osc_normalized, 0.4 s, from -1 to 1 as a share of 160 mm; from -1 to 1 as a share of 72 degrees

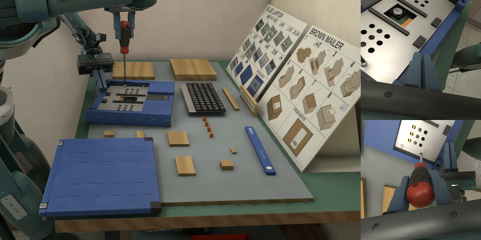R 358 135 206, 1 -1 -100, -94 -33 0, 33. L 283 107 49, 14 -82 -56, -99 -16 -1, 3. Base. Camera 151 -1304 506, 25 90 -37, 97 -25 3

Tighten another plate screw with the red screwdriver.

[-0.005, 0.001, 0.000, 0.005, 0.003, 0.693, 0.67, 0.000, 0.000, 0.000, 0.000, 0.000, 0.000, 0.88, 0.000, 0.000, 0.000]
